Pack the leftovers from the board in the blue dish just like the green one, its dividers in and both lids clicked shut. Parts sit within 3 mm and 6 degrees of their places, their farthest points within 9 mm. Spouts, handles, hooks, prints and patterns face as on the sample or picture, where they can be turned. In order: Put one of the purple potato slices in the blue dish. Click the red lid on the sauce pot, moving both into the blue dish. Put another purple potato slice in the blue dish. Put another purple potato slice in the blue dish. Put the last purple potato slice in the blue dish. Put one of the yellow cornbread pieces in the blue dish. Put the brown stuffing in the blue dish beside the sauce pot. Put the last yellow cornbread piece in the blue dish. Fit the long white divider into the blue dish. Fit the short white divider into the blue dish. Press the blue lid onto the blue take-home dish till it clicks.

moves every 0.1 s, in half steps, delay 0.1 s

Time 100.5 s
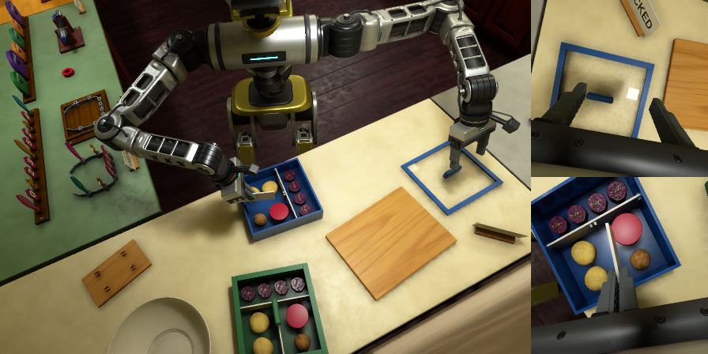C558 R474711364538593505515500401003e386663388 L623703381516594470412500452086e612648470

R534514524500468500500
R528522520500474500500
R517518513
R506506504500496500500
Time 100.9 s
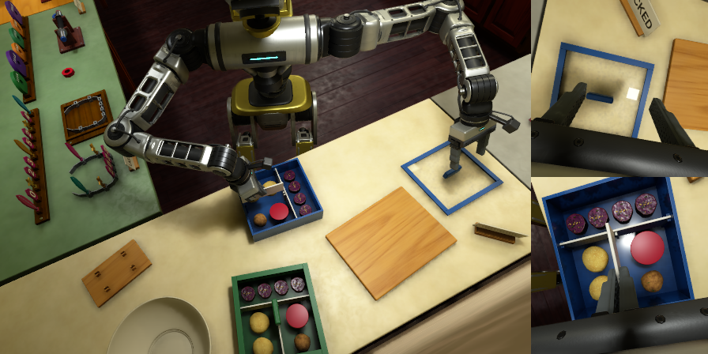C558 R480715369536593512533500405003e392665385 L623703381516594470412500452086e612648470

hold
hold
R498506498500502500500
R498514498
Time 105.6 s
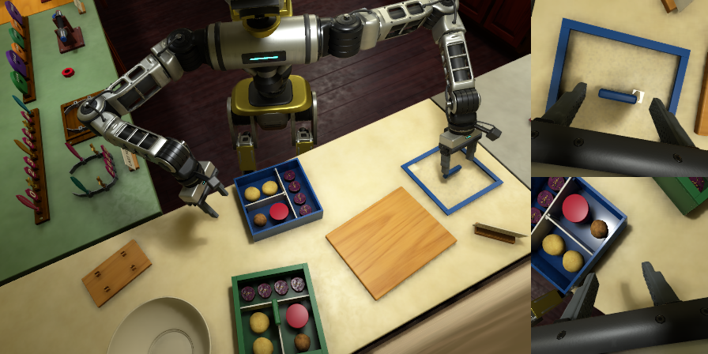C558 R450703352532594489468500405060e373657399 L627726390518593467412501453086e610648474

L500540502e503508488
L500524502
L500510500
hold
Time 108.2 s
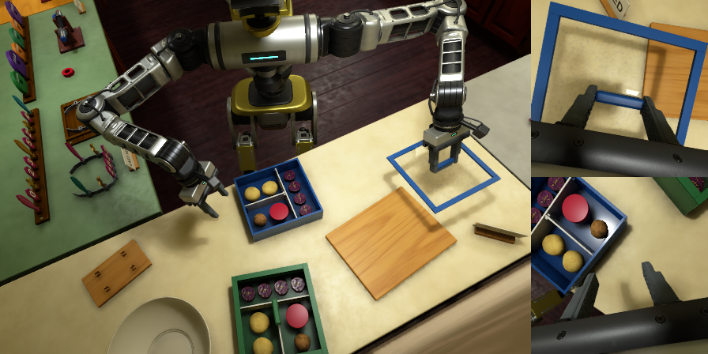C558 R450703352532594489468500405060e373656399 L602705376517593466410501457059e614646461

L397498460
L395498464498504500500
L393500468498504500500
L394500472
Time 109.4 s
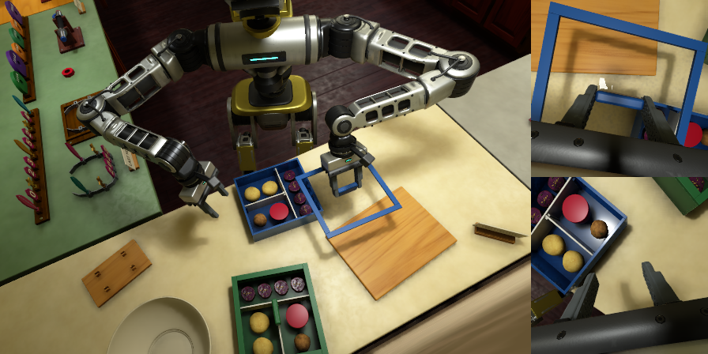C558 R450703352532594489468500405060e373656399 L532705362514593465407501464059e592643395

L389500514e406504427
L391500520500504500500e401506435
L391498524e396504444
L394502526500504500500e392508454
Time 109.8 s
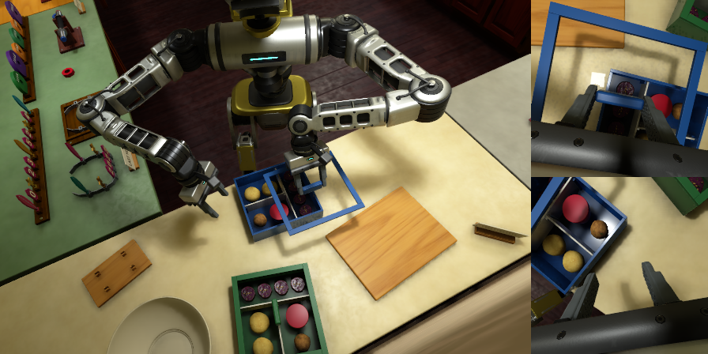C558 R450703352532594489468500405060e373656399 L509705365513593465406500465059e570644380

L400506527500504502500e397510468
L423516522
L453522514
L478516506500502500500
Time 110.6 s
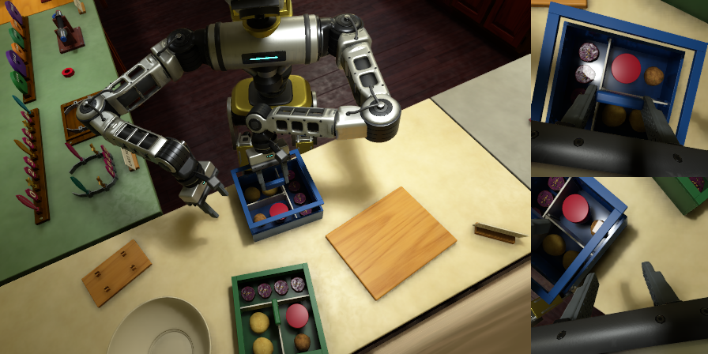C558 R450703352533594489468500405060e373656399 L488709371512593465405500468059e551648375

L502540502
L502540502
L500530502
L500518500
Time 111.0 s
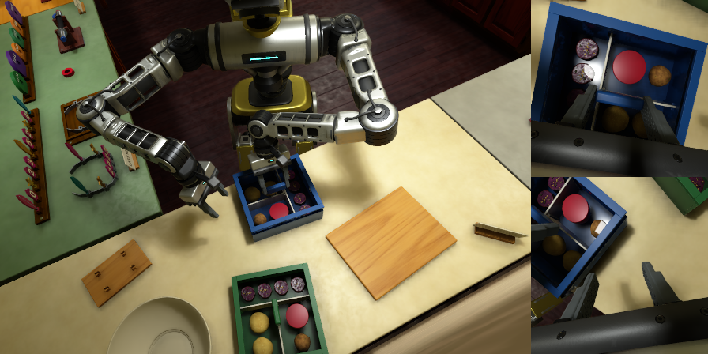C558 R450703352533594489468500405060e373656399 L489717371512592464405500468059e551652375

L500512500
L500508500
L500508500
L500512500
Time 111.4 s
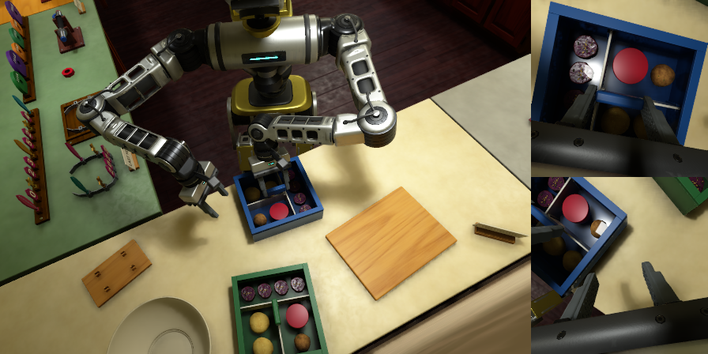C558 R450703352533594489468500405060e373656399 L488719371512593464405500468059e551654376

L502516500
L502518500
L502524500
hold
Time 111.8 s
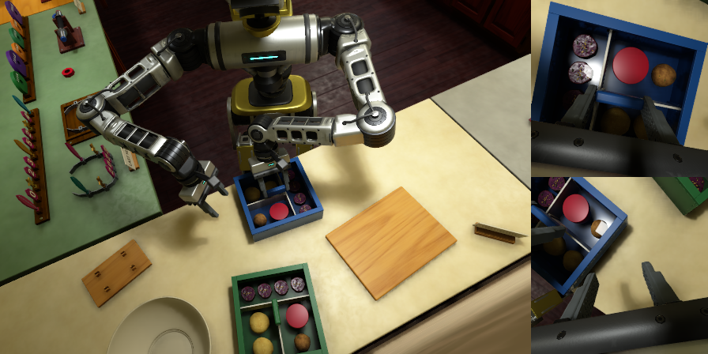C558 R450703353532594489468500405060e373656399 L488720371512592464405500468059e551654376

hold
L502526500
hold
L502528500
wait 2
L502530500
L502532500
L502534500
hold
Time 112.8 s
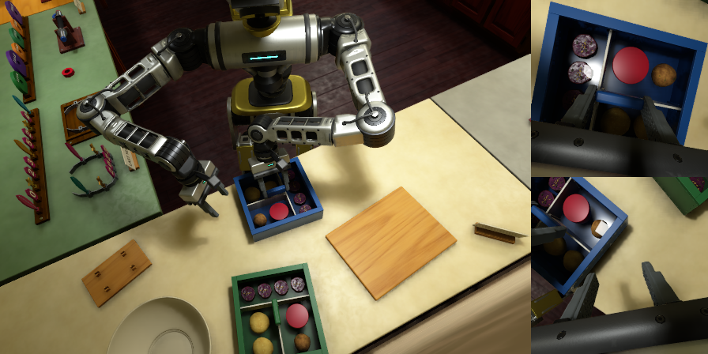C558 R450703353532594489468500405060e373656399 L488720371512592464405500468059e550654376

L502536500
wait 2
L502516500500500500500
L502500500
L502496500
L500494500
hold
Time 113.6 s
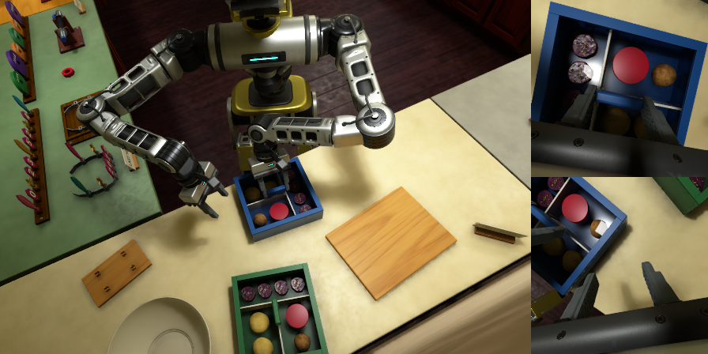C558 R450703352533594489468500405060e373656399 L488720371512592464405500468059e550654376

hold
L500496500
L502498500500500500540
L502500500
hold
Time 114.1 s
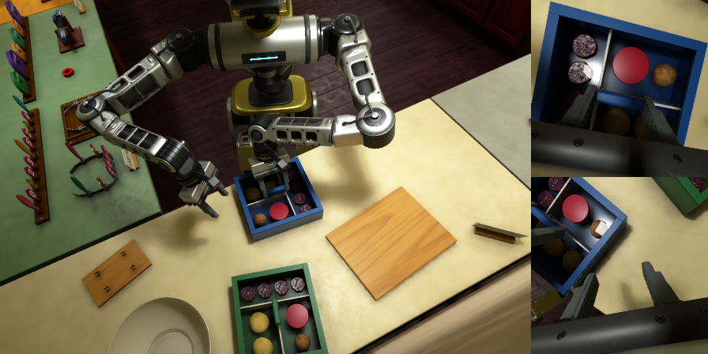C558 R450703352533594489468500405060e373656399 L488720371513592464405500468080e551654376

hold
L498496502
L500470502
L500440502e502462498
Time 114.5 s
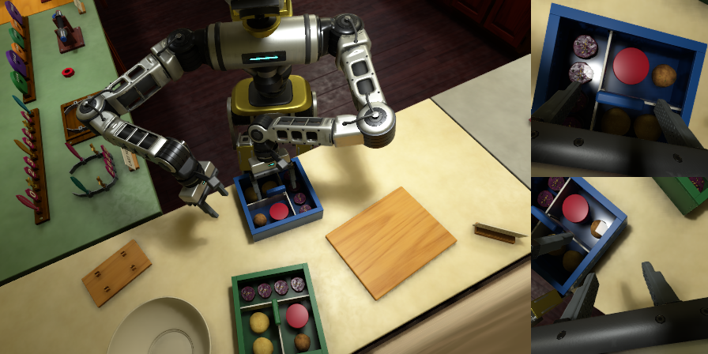C558 R450703352532594489468500405060e373656399 L488719371513592464405500468099e551653375

L504416504e506446498
L507402512
L513402519e514434503
L518410523e513418509
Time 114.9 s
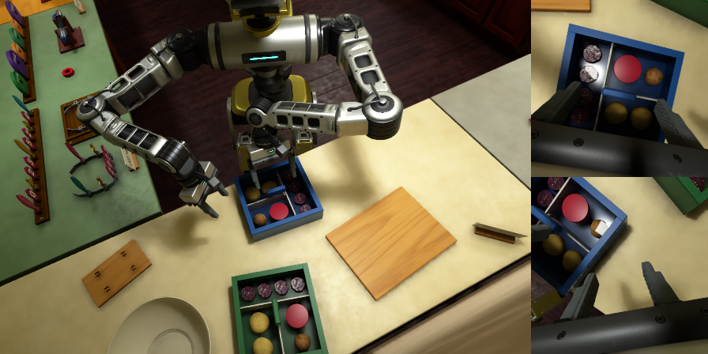C558 R450703352533594489468500405060e373656399 L490700373512592464405500468099e553640376

L518430523e513434511
L513452517e509452511
L507476508
hold
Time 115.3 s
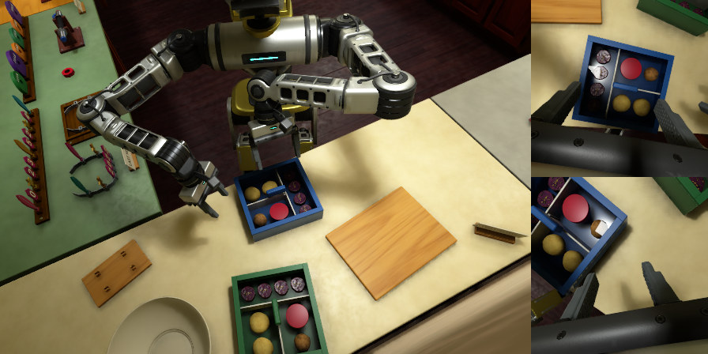C558 R450703352533594489468500405060e373656399 L493686377512592464405500468099e555629378

hold
hold
L500500500
hold
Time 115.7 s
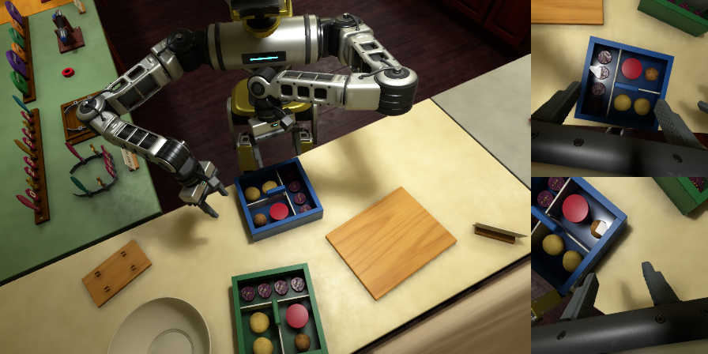C558 R450703352533594489468500405060e373656399 L493686377512592464405500468099e555629378

hold
hold
hold
hold
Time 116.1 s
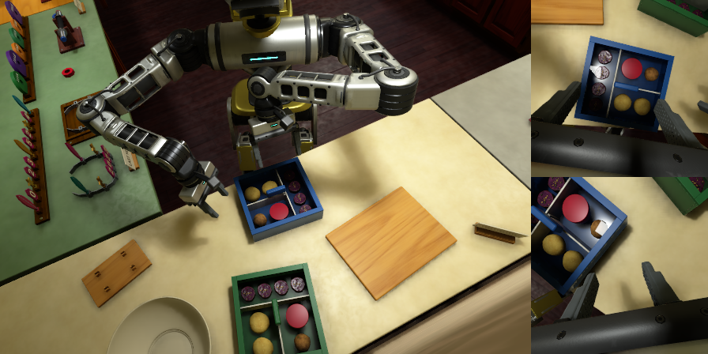C558 R450703352533594489468500405060e373656399 L493686377512592464405500468099e555629378

done
